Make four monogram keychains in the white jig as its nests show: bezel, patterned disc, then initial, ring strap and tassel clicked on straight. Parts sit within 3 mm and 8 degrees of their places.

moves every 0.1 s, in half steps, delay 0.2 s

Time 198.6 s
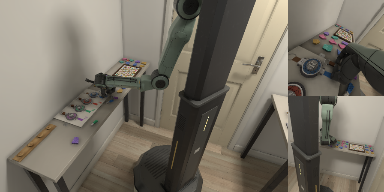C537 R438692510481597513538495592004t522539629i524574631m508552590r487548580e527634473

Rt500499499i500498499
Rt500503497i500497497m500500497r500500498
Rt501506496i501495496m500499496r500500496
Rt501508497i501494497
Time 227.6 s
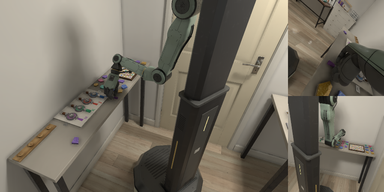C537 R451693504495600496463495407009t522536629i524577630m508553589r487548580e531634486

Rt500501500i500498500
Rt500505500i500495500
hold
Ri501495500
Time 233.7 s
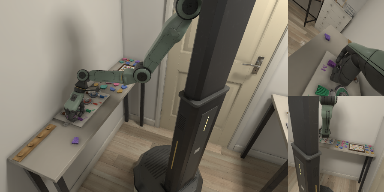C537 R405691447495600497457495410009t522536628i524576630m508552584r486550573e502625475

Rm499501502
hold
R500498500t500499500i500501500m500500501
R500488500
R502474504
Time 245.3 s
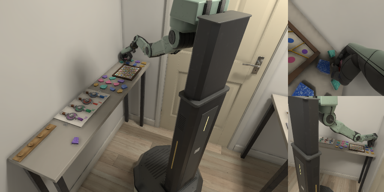C537 R464693648503599517404499527000t522541629i525566631m508553577r487550569e521624555

R492454471500508500500t501509496i501493496
R489468459500512500500
R487488445500516500500
R483498437500518500500
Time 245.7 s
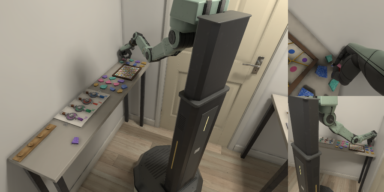C537 R462684644504598517405498531000t522541629i525566631m508554576r487551568e521631550

R482500429500522500500
R476500416499526498500
R473502405499528498500
R473502398500530500500
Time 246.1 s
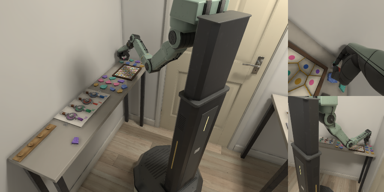C537 R459683629506598517411497546000t522541629i525566631m508554576r487551568e521645537

R472504397498530501500
R472504397497530499500
R472502397499532498500
R471502395499532498500
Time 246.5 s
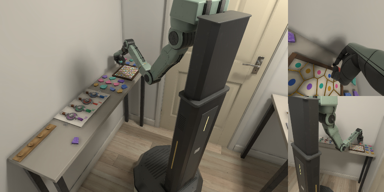C537 R453683607509598515423497564000t522541629i525566631m508554576r487551568e520657519

R471504395499530498500
R469504395499530498500
R469502395497532499500
R471502395497532499500
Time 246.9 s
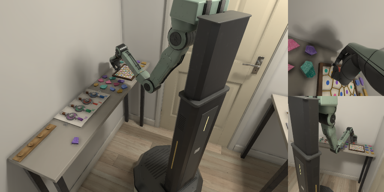C537 R447683584512598513441497580000t522541629i525566631m508554576r487551568e519663504

R472502397499530498500
R471504395499530498500
R469502395497532499500
R469502395497532499500
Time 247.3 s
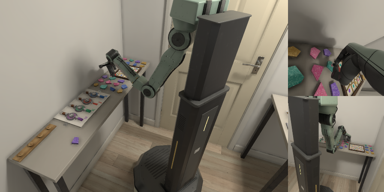C537 R441683561515598509461497592000t522541629i525566631m508554576r487551568e516666493

R472502401499530498500
R474502411499526498500
R478502425497522499500
R486502447497516499500
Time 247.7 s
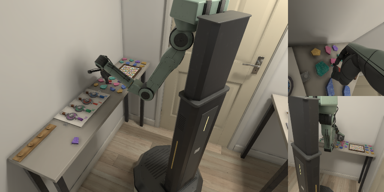C537 R436684539516599506483497599000t522541629i525566631m508554576r487551568e511665485

R491500469497508499500
R496502486497504499500
hold
hold
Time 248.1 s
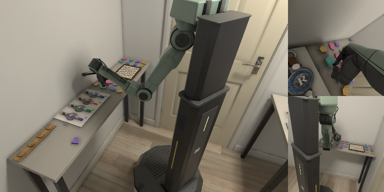C537 R433684529517599503494498600000t522541629i525566631m508554576r487551568e506663481

hold
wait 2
Re504490498
Re506484499
R500502500e508480499
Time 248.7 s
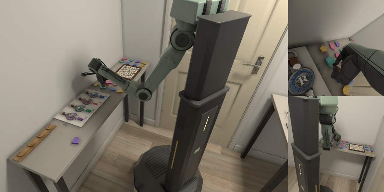C537 R433684529517599503494498600000t522541629i525566631m508554576r487551568e506663481

Re510480498
Re510476498
Re512472497
Rt501509495i501493497e512468497
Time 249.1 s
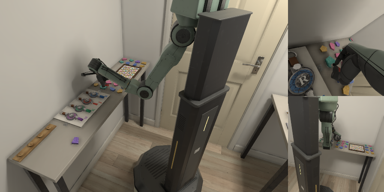C537 R433684528517598503494498600000t522541629i525566631m508554576r487551568e508659481

Re512466497
Re512464497
Re512464497
Re510464498
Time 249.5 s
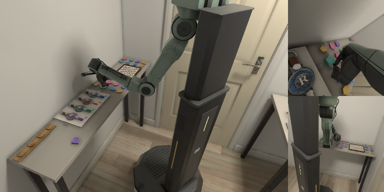C537 R433684529517598503494498600000t522542629i525566632m508554576r487551568e510652481

Re508464499
Re508462499
Re508460499
R500500500e506460499
